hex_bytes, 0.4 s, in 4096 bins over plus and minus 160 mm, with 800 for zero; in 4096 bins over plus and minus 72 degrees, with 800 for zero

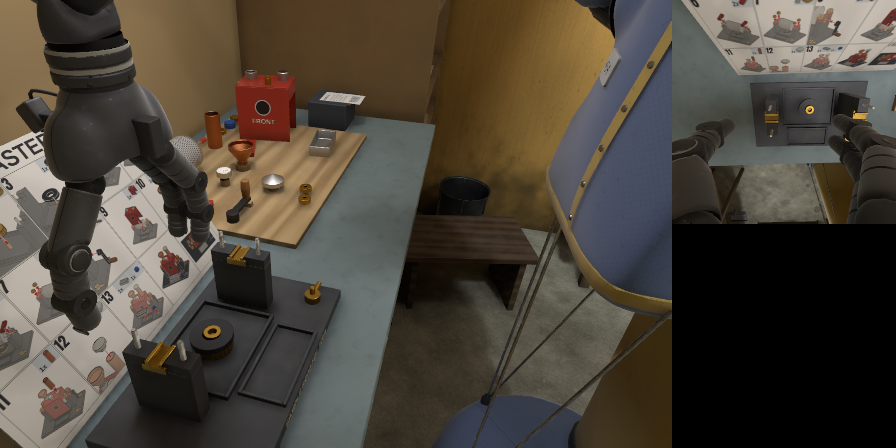R -184 287 367, 1 100 0, 35 0 94, 127, tips 0 -76 177, 15 74 178, -15 73 178. Camera 1293, 1 55 84, 100 -3 0

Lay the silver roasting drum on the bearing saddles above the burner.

A9EB7C6198047FE9835118008717FF8007A87FC8007977FC
